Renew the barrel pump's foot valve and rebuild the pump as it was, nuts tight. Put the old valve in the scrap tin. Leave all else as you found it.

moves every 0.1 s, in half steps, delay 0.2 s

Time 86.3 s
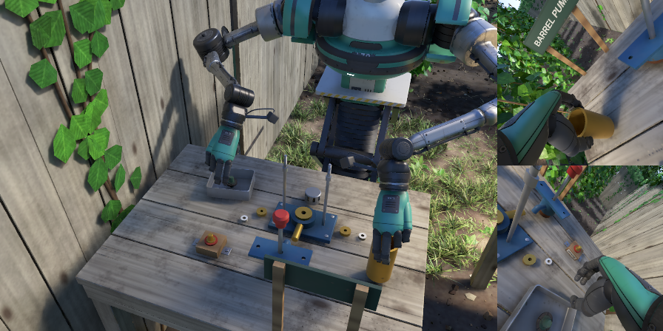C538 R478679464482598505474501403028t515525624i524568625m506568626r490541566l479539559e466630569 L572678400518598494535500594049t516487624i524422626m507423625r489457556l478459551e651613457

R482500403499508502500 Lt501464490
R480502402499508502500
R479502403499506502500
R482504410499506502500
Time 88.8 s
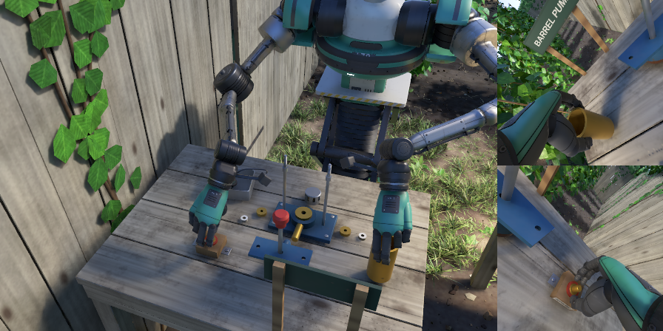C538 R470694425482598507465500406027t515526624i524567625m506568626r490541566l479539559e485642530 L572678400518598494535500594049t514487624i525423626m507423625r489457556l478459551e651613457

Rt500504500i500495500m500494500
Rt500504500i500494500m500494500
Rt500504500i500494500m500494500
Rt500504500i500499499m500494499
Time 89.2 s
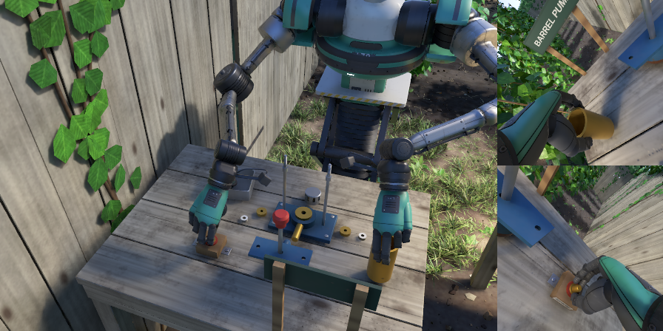C538 R470694425482598507465500406015t515531624i524561626m506560626r490541566l479539559e485642530 L572678400518598494535500594049t515487624i525423626m507423625r489457556l478459551e651613457

Rt500499500m500494499
Rt500504499i499497499m500498499
Rt501509497i499494499m500497498r500500497l500500498
Rt500507498i499496500m500500499
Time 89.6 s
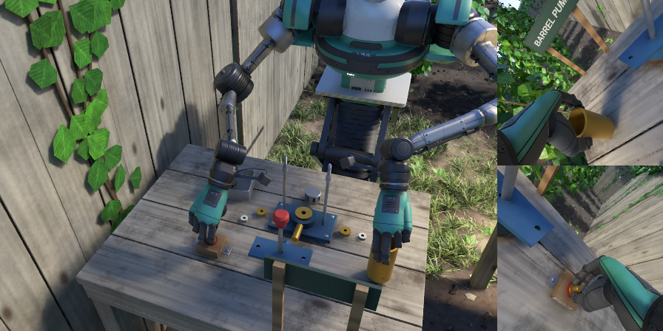C538 R470694425482598506465500406008t515533625i524557625m506554626r490541566l479539559e485642530 L572678400518598494535500594049t515487624i525423626m507423625r489457556l478459551e651613457

Rt501507498i499496499m500499499r500500497l501500497 Lt504464491i497518496
Rt501508498m500498499r500500497
R500500500i499495498l501501498
Rr500500497l500500498
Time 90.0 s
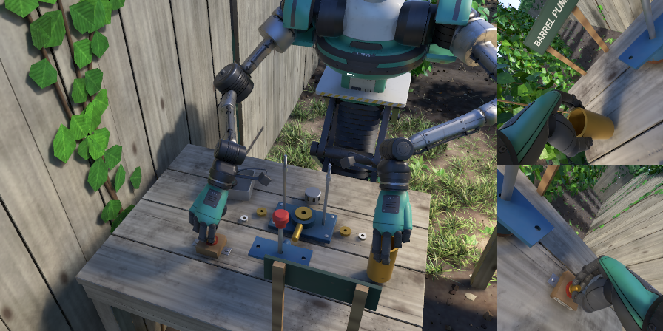C538 R470694425482598506465500406006t515534624i524556626m506554625r490541563l479539557e485642530 L572678400518598494535500594049t515487624i525422626m507423625r489457556l478459551e651613457

Rl500500498
R501496503r500501497l500500498
R501484503
R499468502r500501498l500501498e489486498
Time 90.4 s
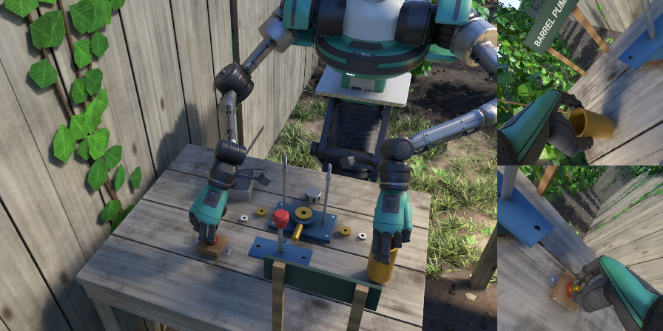C538 R470694425482598506465500406006t515534624i523556625m506553625r490540560l479539555e485642530 L572678400518598494535500594049t516487624i524422626m507423625r489457556l478459551e651613457

R500446500e486478496
R503430502i499494498r499501498
R511420516t501509497l500501499
R520418532t501511497i499493498m500497499
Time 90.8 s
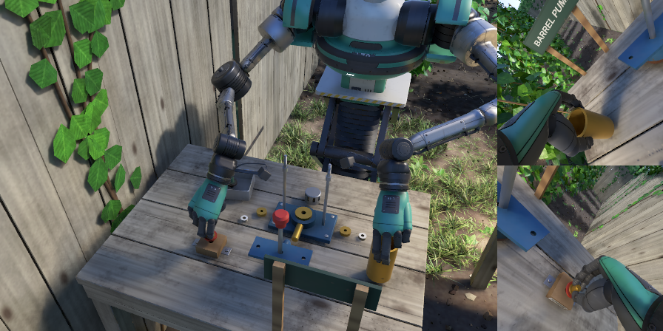C538 R470688425482598506465500406006t515534624i524556625m506553625r490541557l479540552e483640530 L572678400518598494535500594049t516487624i524422626m507423625r489457556l478459551e651613457

R538444556t501512496m500497498r500501499l500501499
R553476577i498492497m500496498
R558494587i498491497m500495498
R558498590e476504559
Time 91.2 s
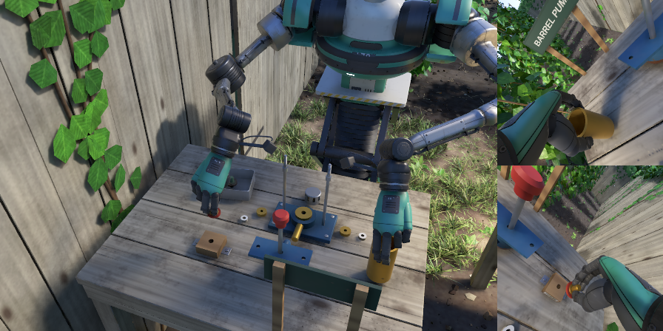C538 R475673432482598506465499406005t515535624i524556626m506554625r490542556l478542551e478637535 L572678400518598494535500594049t516487624i524422626m507423625r489457556l478459551e651613457

R559500589e479500555
R561500590e483498551 Lt501464490
R562500588e487498549
R563502586t503512497m499496498e492500542
